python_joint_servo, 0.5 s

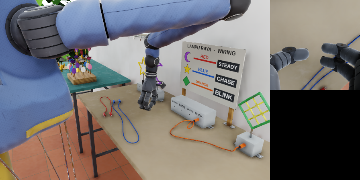R joints 103 42 -119 123 -67 1 -19, 597 -202 82, -7 2 -100, -99 -14 6, 23, tips 0 -23 159, 15 22 160, -15 22 160. Torso joints 699. Base. Camera -218 -816 562, 71 62 -34, 65 -76 -2
arm.servo_j([1.802, 0.725, -2.085, 2.146, -1.174, 0.020, -0.340])
arm.gripper.move(0.023)
arm.move_thumb(0.000, -0.023, 0.159)
arm.move_index(0.015, 0.022, 0.160)
arm.move_middle(-0.015, 0.022, 0.160)
torso.move(0.699)
base.move(0.000, 0.000, 0.000)

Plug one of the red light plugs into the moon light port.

arm.servo_j([1.819, 0.472, -2.094, 2.184, -1.205, 0.017, -1.011])
arm.gripper.move(0.022)
